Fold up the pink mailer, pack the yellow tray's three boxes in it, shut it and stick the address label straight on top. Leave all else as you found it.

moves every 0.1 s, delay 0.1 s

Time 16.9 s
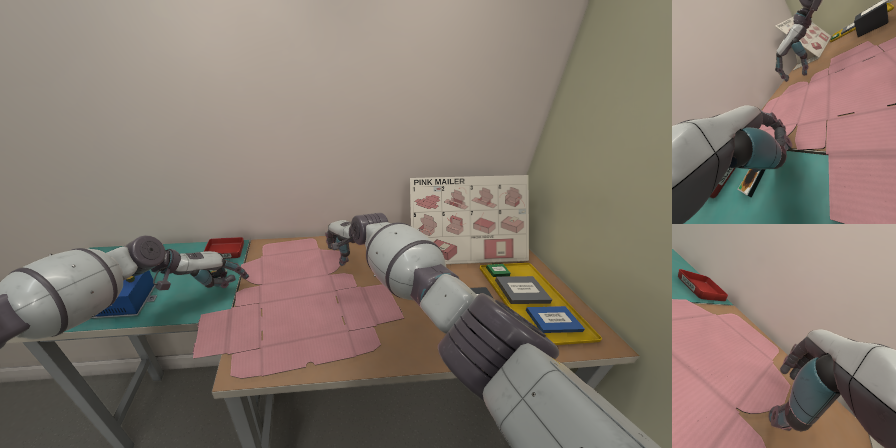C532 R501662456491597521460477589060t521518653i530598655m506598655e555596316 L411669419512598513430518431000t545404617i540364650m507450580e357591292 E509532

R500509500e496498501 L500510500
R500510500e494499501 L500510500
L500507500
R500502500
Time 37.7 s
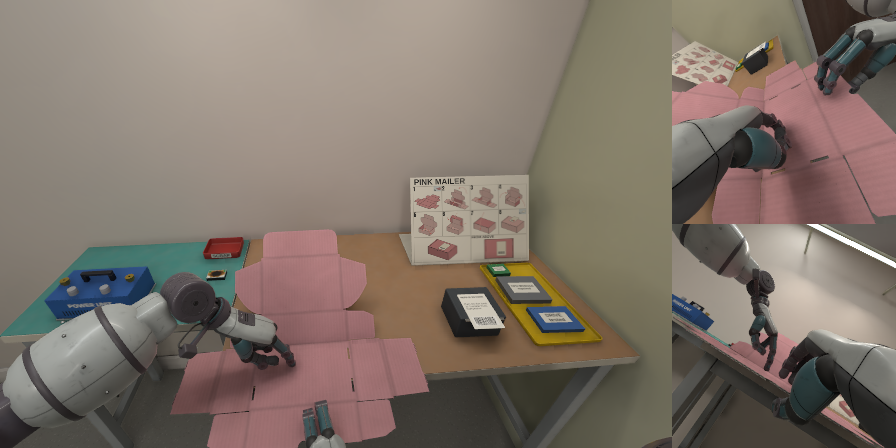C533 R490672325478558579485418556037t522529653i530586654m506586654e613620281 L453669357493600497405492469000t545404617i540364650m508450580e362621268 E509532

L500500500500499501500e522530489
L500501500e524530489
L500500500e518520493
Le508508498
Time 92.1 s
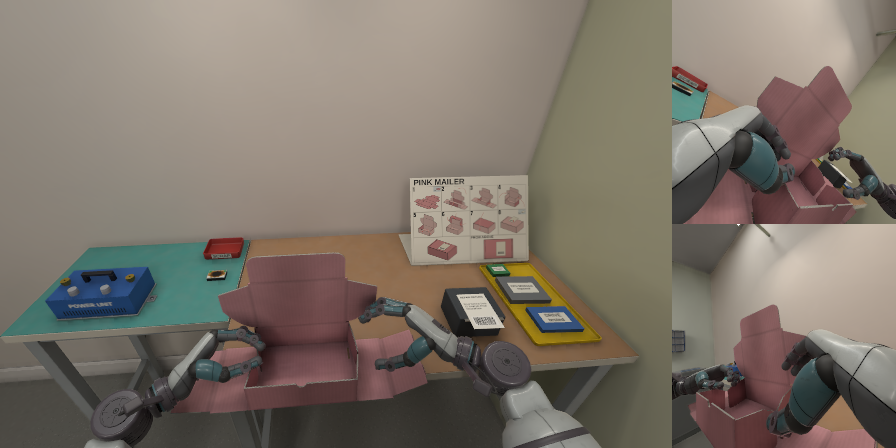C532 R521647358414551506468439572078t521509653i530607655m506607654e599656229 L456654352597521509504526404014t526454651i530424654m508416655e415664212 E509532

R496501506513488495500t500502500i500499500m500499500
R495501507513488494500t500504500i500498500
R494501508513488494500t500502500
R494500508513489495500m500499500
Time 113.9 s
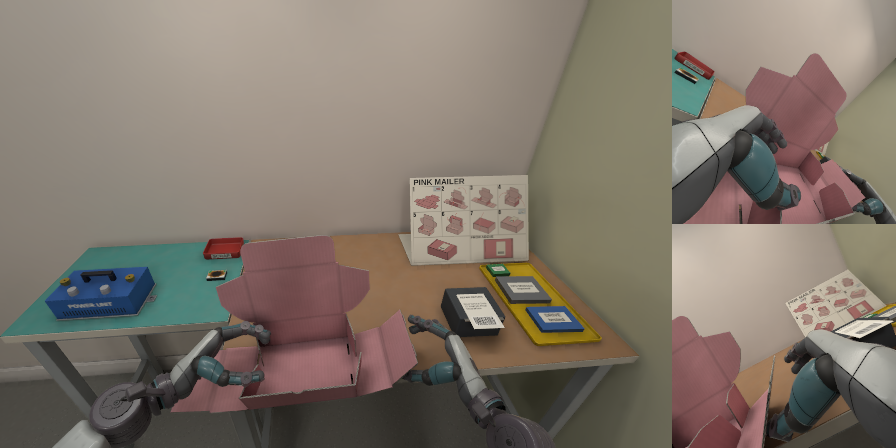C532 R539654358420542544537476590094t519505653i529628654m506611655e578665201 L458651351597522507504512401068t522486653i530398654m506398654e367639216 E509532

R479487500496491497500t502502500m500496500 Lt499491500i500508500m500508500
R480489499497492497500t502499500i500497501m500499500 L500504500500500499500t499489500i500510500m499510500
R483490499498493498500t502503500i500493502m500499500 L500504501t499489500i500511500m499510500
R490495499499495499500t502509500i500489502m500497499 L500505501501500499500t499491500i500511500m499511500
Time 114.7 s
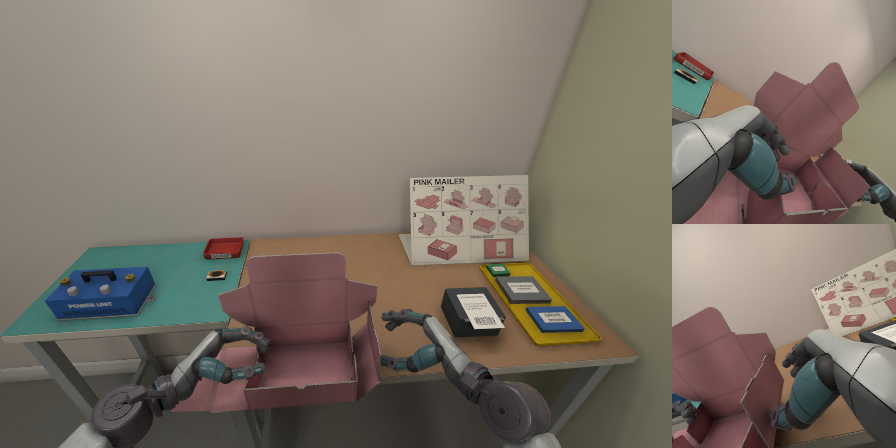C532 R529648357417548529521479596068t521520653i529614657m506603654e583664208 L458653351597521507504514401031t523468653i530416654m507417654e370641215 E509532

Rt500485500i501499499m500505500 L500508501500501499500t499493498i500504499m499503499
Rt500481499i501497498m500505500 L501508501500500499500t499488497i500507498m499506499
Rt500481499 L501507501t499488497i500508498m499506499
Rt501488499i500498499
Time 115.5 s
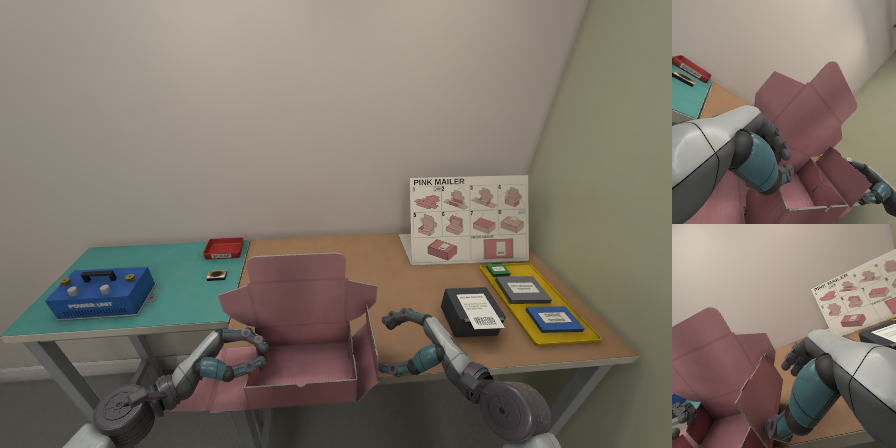C532 R529648357417548529521479596083t521503652i530606654m506606654e583664209 L458654352597522507504517402010t524454650i530426652m507420654e373643215 E509532

R489497501500495501500t501506501i500497500m500497500 Lt498507502m498500500
R480495501500488502500t500507501 Li500497501
R481496503501486503500t501507500 Lt498506501i500498500m499500500
R486498505502486502500t501505500i500498500m500498500
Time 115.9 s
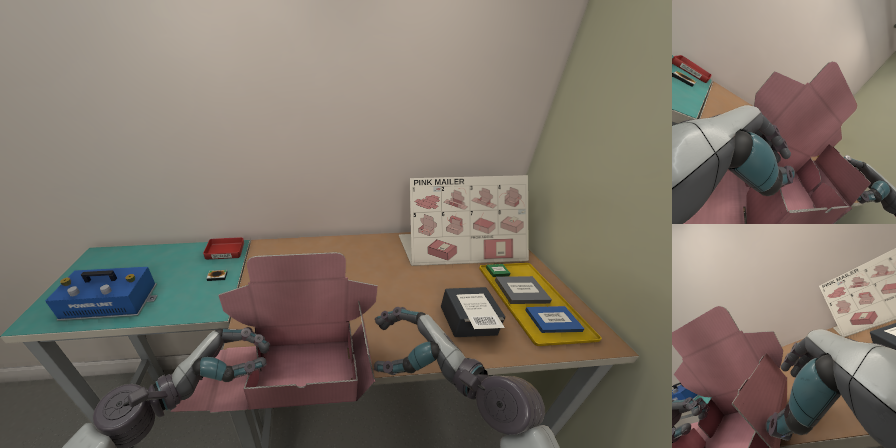C532 R525646357414547521512479597077t520507653i530604654m506604654e586663213 L458653352597521507503517402016t524457652i530422654m507419654e373643215 E509532

R491500504507487499500t501505500i500498500m500498500e511494519 Lt497505501i500499500
R495501504512488497500i500498500m500499500e506496515
R496503503514489496500t501510500i500493500m500497500 Li500499500
R497504504514489496500t501515499i500490499m500494499
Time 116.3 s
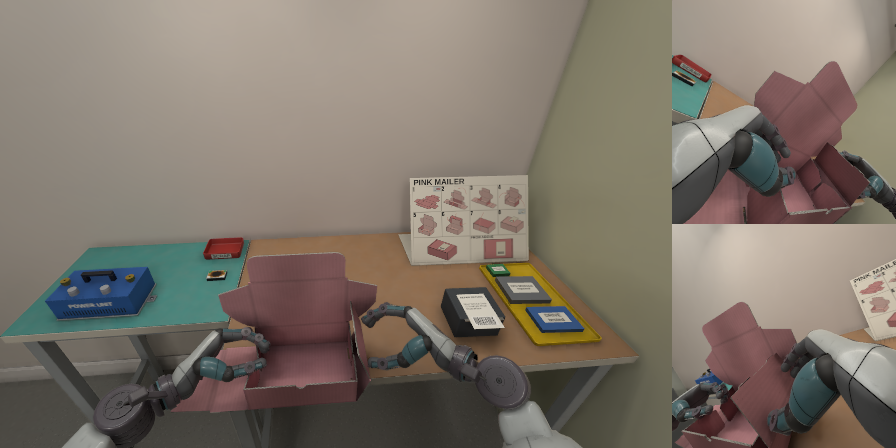C532 R520646357412546508492469595069t522513653i530602654m506602654e592660221 L458654352597521507503517401019t525459652i530421654m507419654e372643215 E509532

R497505504514489496500t501519498i500487499m500492499 Lt496505501
R497504505514489496500t499496500i500504500m500500501
R496503504514488495500i500509501m500503501
R496502505514488495500t499487501i500511501
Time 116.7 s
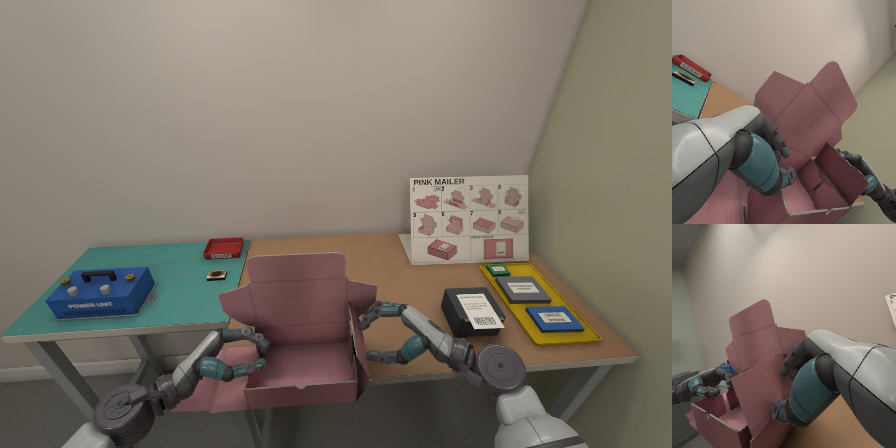C532 R519647358414550504475450583046t522527652i530591654m506596654e592659227 L458653352597522507503517401020t525460652i530420654m507419654e372643215 E509532

R496503506514488495500t500495501i500506501
R496503506514488495500t500499500i500503500
R496502507514489495500t500501500
R496502507514489495500
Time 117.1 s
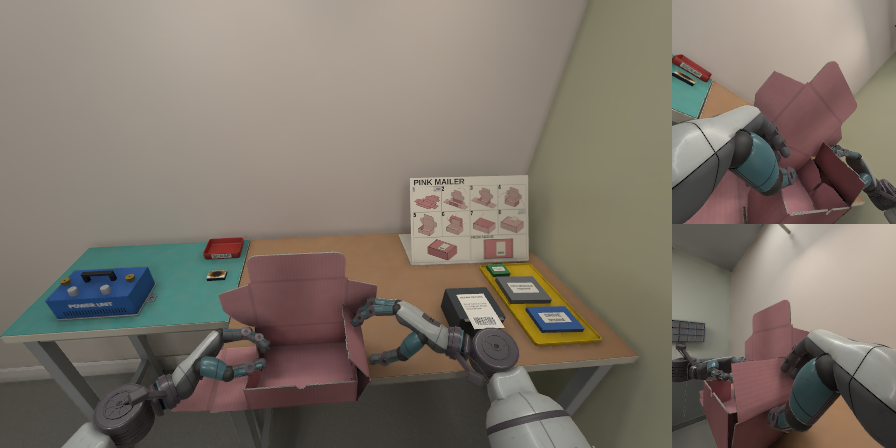C532 R518648360417556501457436564065t521515653i530602655m506599655e591658237 L458653352597522507503516401020t525460653i530420654m507419654e372643215 E509532

R495502506514488495500t500501500i500499500
R494502506514488495500
R494502507514488495500i500498500
R494501507514488495500i500498500
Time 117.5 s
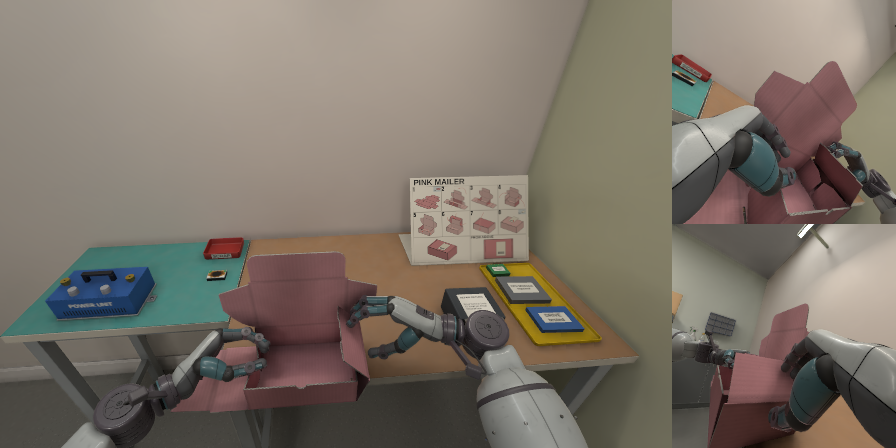C532 R516649362421561500444428540064t521516653i530602655m506599654e589655247 L458653352597522507503516401020t525460653i530420654m507419654e372643215 E509532

R494501507514488495500i500498500
R494500507514488494500i500498500
R493498507514488494500i500498500
R493497507514489495500t500502500m500498500
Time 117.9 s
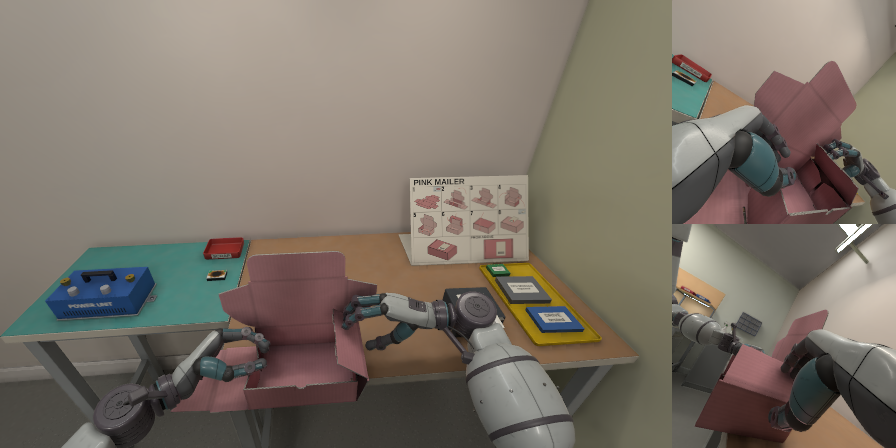C532 R514649365425567501434426512063t521517653i530600655m506599654e588651257 L458653352597522507503516401020t525460653i530420654m507419654e372643215 E509532

R492499506513490494500t500501500m500499500
R490500504512492492500t500506500i500497500m500498500
R485504502511496490500t501512499i500492499m500496499
R482509500510500488500t501518498i500489499m500494499
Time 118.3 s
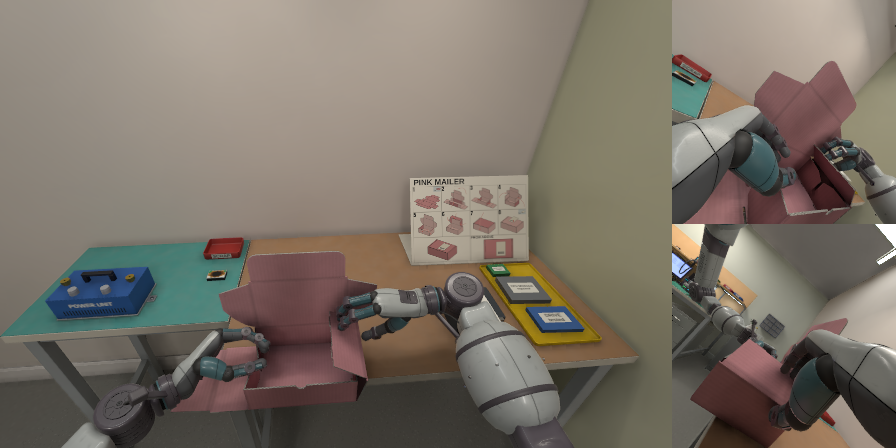C532 R511649367431573504428432487059t521519653i530597655m506598654e587646266 L458653352597522507503517401020t525460653i530420654m507419654e372643215 E509532

R484512499508503487500t500513498
R489512499508504486500t500506499m500495500
R491512499508504484500t500498500i500499500m500498500
R491514499507505483500t500497501
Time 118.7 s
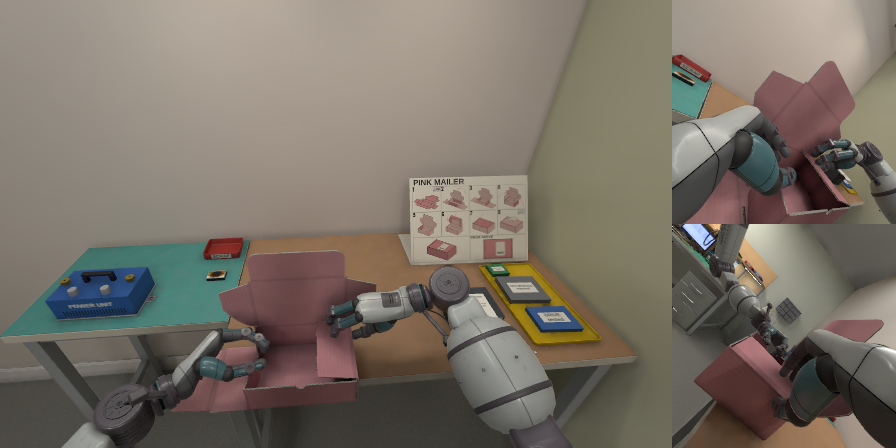C532 R506652367450584518414453480038t521533651i530590654m506591654e591645266 L458653352597522507503517401021t525460653i530420654m507418654e372643216 E509532

R491516500506505484500
R493515500506505485500t501500501
R495513500506505485500
R497514500506505486500
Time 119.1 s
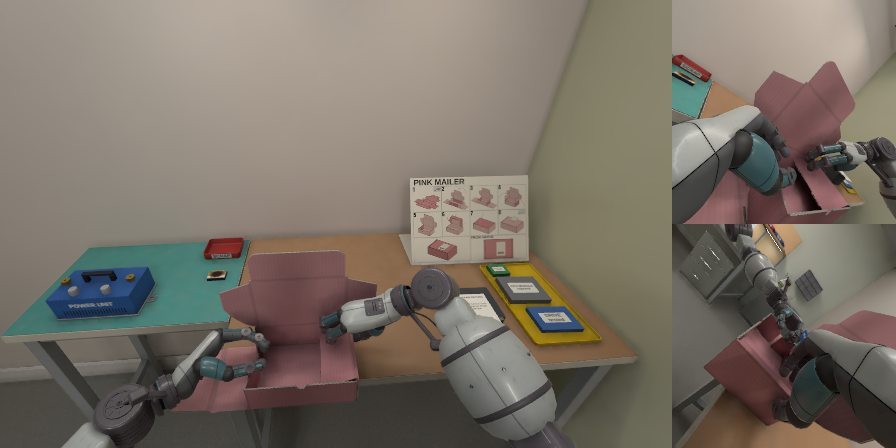C532 R505656367471591529405475483042t521528652i529590654m506591654e594645265 L458653352597521507503517401021t525460653i530420654m507418654e372643216 E509532

R498513500505505488500t502505500i500499501m500498501
R498514501505505490500
R499515501505504492500t501505499i500499500m500497500
R500516501504503494500t501506499i500497499m500497499
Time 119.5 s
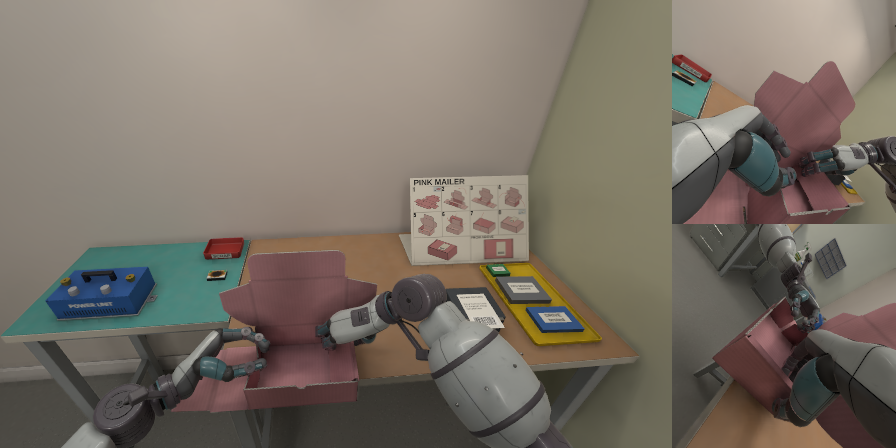C532 R505661367491592539401494489038t521530653i529588654m506589654e595644264 L458653352597521507503517401021t525460653i530420654m507418654e372643215 E509532

R501514501503503495500t501506499i500496499m500497499
R501510502502502497500t501506499
R502506502501501499500t501506499i500497500m500498500
R504504502501500500500t501507499i500497500m500498500
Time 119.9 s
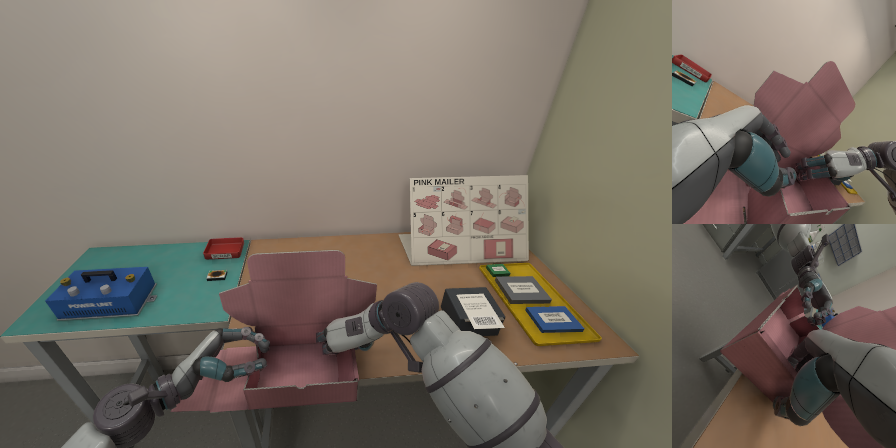C532 R506665368499590544400503493031t521534652i529584653m506586654e595645263 L458653352597521507503517401021t525460653i530420654m507418654e372643215 E509532

R505504501t501507499i500497500m500498500
R505503501500500501500t501506499i500496500m500497500
R504502502500499503500t501506499i500494499m500496499
R503502502500499504500t501506499i500493499
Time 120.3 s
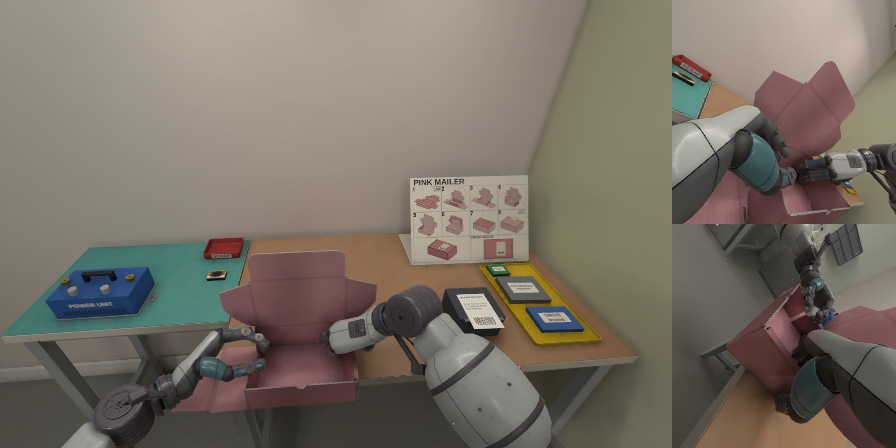C532 R508666368498589545400502492021t521541651i529581654m506583653e597645261 L458653352597521507503517401021t525460653i530420654m507418654e372643215 E509532

R503501501500498505500t501507499i500493499m500496500
R503501501499497506500t501507499i500493499m500497500
R502501501499496507500t501508498i500493498m500496500
R501501501499496508500t502509498i500492498m500496499
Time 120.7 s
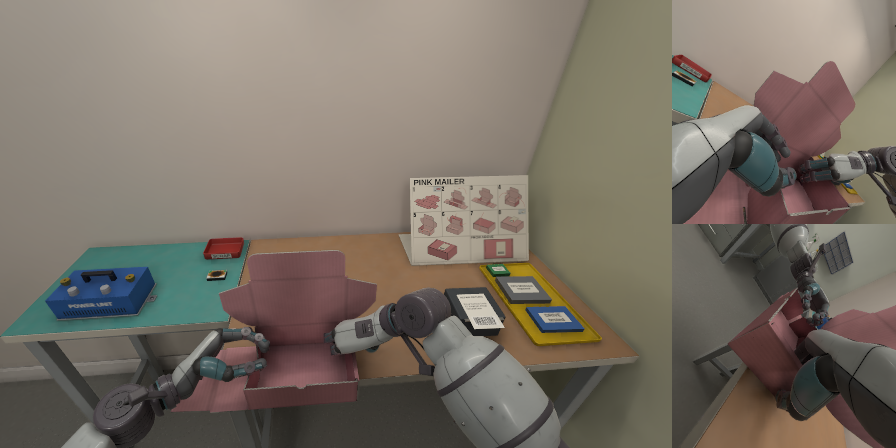C532 R509666368491589545401495489013t521545650i529577653m506579653e598646259 L458653352597521507503517401021t525461653i530420654m507419654e372643215 E509532

R501501501499497507500t502510497i500492498m500496499
R500501501499497506500t502511497i500492498m500497499
R499500501500498504500t502512496i500493498m500497499
R498500501500499502500t502512496i500492498m500497500
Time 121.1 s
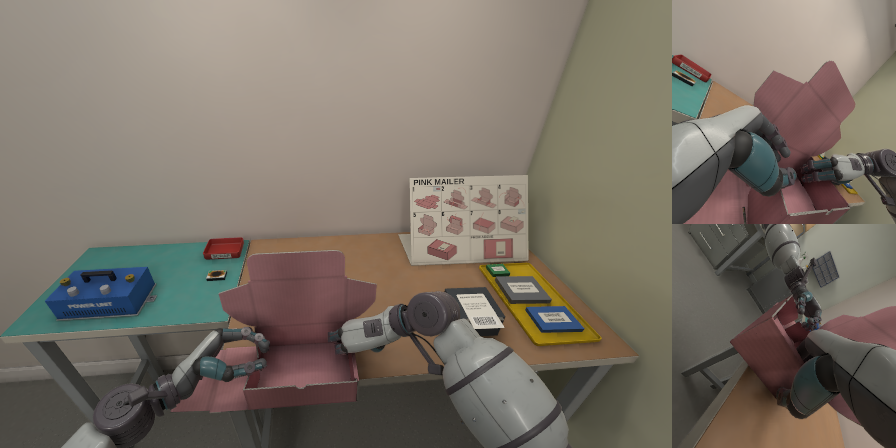C532 R509666368479588543402485484006t522548650i530573653m506574652e598646258 L458653352597522507503517401021t525461653i530420654m507419654e372643215 E509532

Rt502514495i500491497m500496499
Rt502515495i500490497m500495499
Rt502517494i500489496
Rm500495498
R498501501t501514495i499491497m500496498
Rt500505498i500497499m500499499
R498501501500500500500t500499500i500501500m500501500
R498501500504500500500
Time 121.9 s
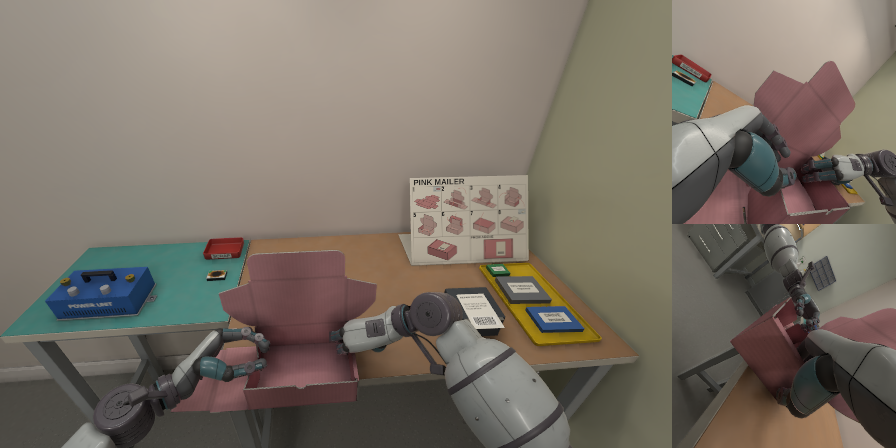C532 R509666368477587543403483483005t522548651i530572653m505573653e598646258 L458653352597521507503517401021t525461653i530420654m507419654e372643215 E509532

R498500500508501499500i500501500m500501500
R498499500511502499500t500501500
R498497500513501499500
R499496501514501499500t499502499
